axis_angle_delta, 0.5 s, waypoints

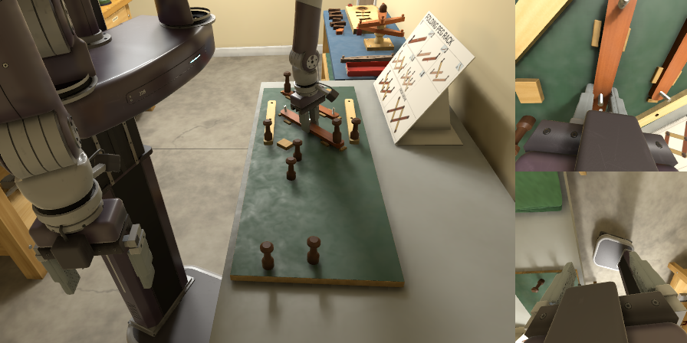R 271 -363 227, 0 0 -100, -88 -47 0, 94. L 296 399 42, 5 12 -99, 46 88 13, 27. Base. Camera 608 -536 633, -38 69 -61, 90 43 -7

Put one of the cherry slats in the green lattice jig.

right position: 0.0 0.0 0.0; rotation: 0.55 0.46 0.70 0.5
left position: 0.1 -0.2 -0.3; rotation: -0.95 -0.18 -0.26 0.5; gripper: 0.0
base: 0.0 0.0 0.0
